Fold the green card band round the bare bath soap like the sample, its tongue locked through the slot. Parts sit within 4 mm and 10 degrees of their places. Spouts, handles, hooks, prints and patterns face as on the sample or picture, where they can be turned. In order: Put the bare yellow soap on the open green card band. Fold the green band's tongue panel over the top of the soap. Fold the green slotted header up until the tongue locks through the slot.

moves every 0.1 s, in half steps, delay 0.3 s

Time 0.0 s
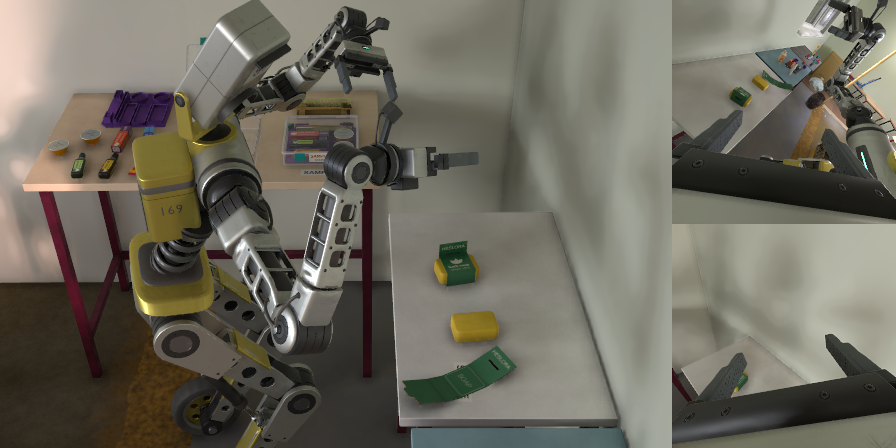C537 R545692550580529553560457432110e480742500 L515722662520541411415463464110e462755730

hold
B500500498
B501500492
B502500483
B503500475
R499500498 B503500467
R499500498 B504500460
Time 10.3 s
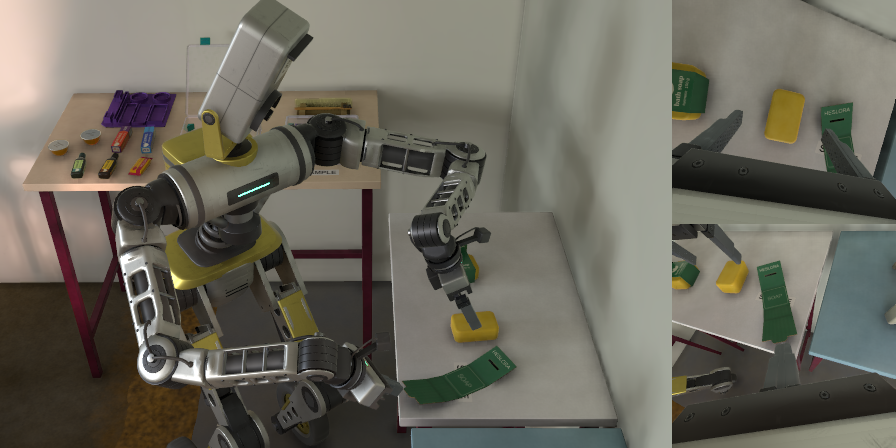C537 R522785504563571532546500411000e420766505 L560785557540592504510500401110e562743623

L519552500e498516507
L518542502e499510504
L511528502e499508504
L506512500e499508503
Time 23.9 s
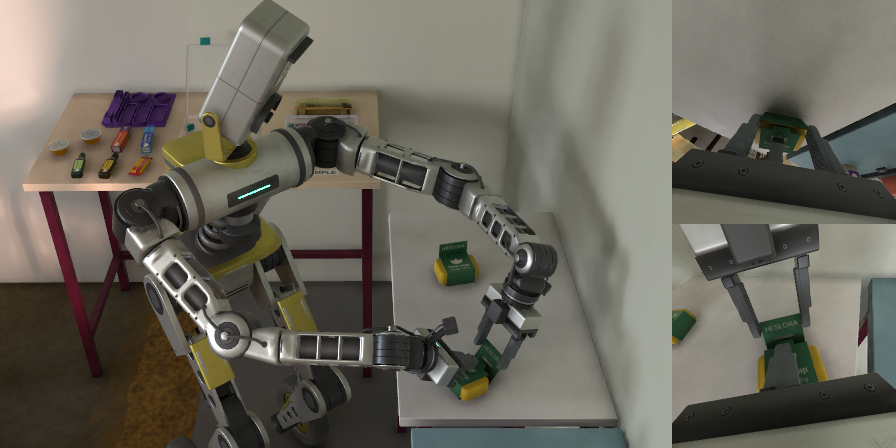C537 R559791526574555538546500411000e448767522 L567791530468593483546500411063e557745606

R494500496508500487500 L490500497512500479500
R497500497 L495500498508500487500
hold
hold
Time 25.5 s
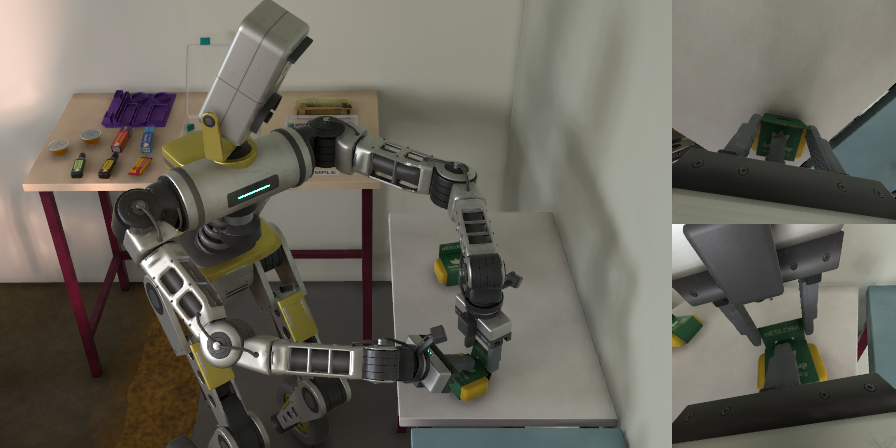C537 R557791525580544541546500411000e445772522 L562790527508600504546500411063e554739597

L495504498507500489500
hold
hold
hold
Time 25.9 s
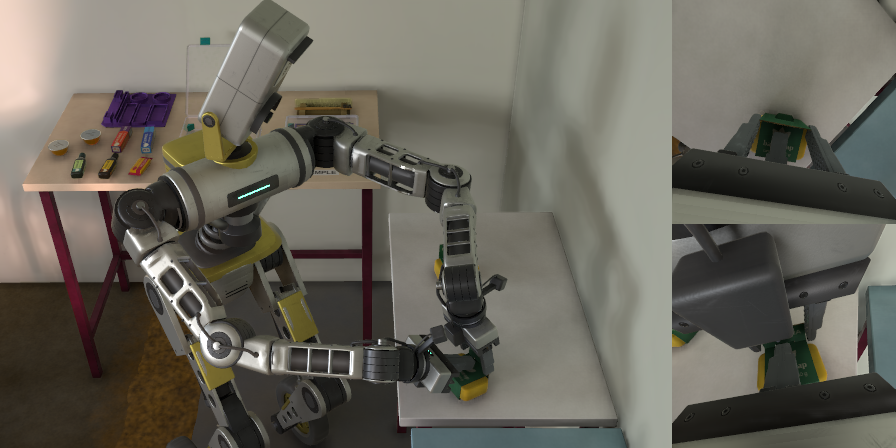C537 R557791525580544541546500411000e445772522 L560790526523597512546500411063e550737592

hold
L500504500502500499515
hold
hold
hold
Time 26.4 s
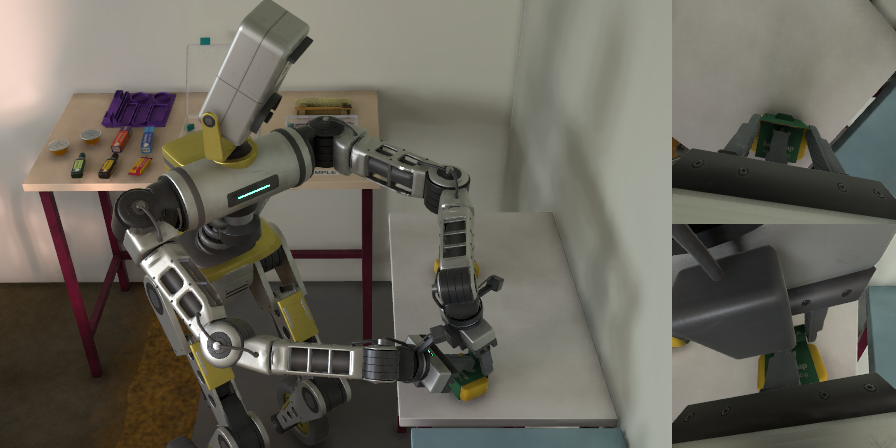C537 R557791525580544541546500411000e445772522 L560790526525596513546500411065e550737591

R494494496 L500488500500500500532
R486482490499500503500 L500468500
R477472483495500510500 L501448508498504501500
R472472474490500519500e490476476 L500434523498508501500
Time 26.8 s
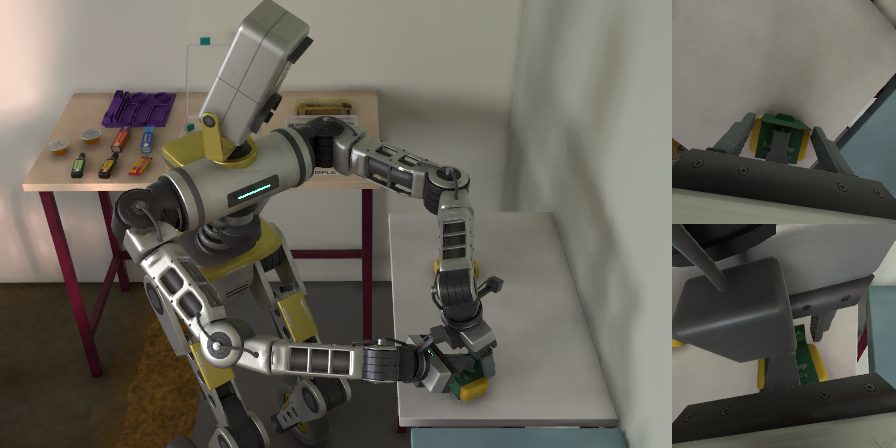C537 R557791525580544541546500411000e445772522 L560790526525596514546501411092e550737591

R468470464487500524540e496462472 L498432537500512500500e523456536
R463464449487500528540 L495440546500516500500e525448546
R459464436486500526540 L494456544500514500500e521454548
R462470433489500523540 L494472532501510502500e513468536
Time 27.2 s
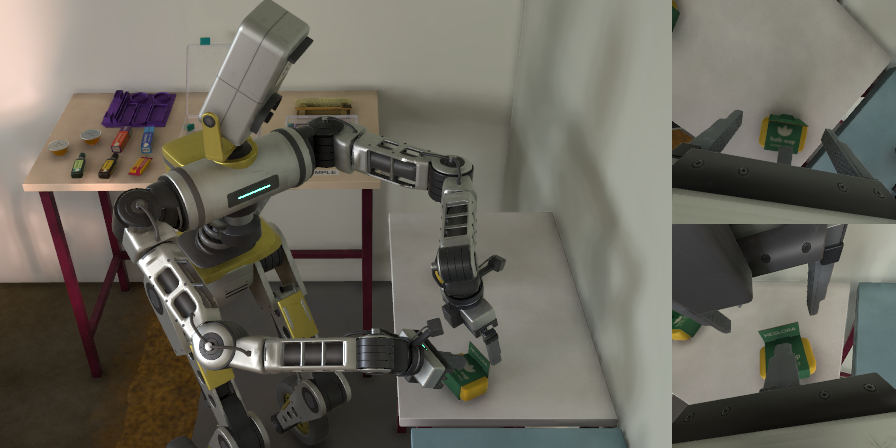C537 R552785520575554539546500411000e442769518 L560778530525596512542500409110e552733594

R469478441493500517540 L495486517501506502500e506484517
R479484459495500510535 L500494506e503496508
R490490476496500506500 Le500500500
R497496491 L500500500500500500500
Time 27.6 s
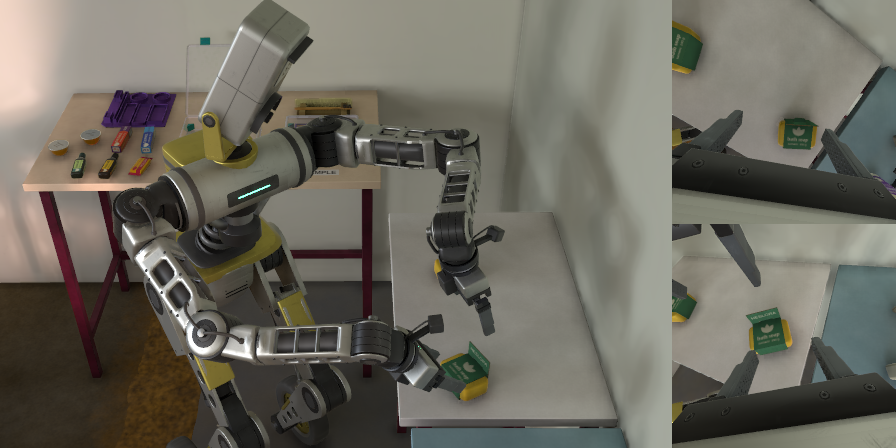C537 R544778506563570533546500411086e442757511 L559769538526596509533500406110e556723603

hold
hold
hold
hold
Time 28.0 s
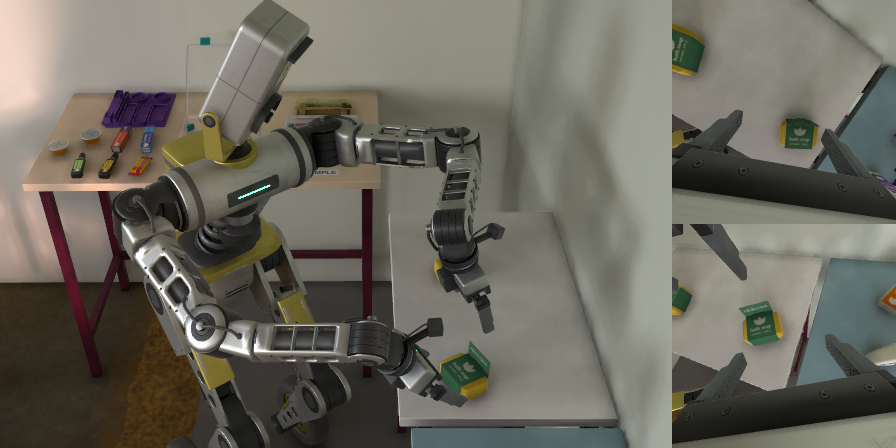C537 R541776502561573531546500411110e442753510 L559769538526596509533500406110e556723604

hold
hold
hold
hold
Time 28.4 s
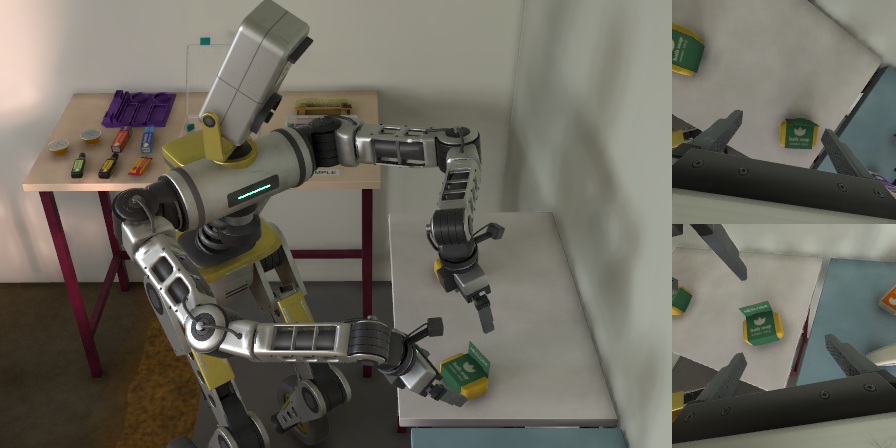C537 R541776502561573531546500411110e442753510 L559769538526596509533500406110e556723604

hold
hold
hold
hold
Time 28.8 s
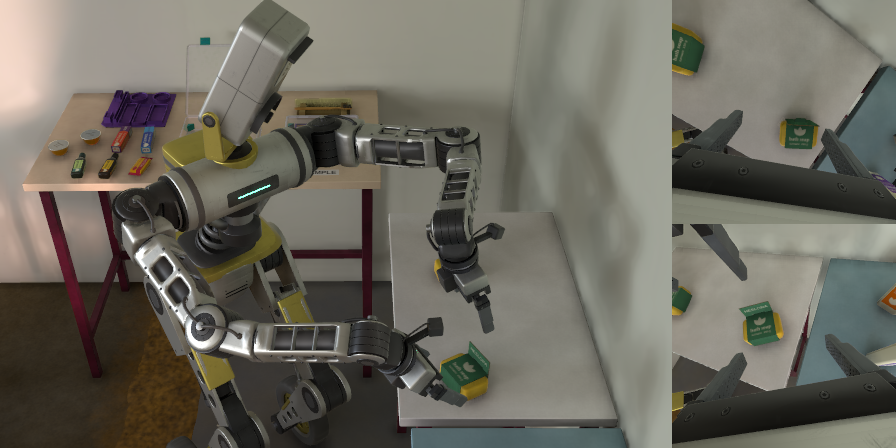C537 R541776502561573531546500411110e442753510 L559769538526596509533500406110e556723604

done
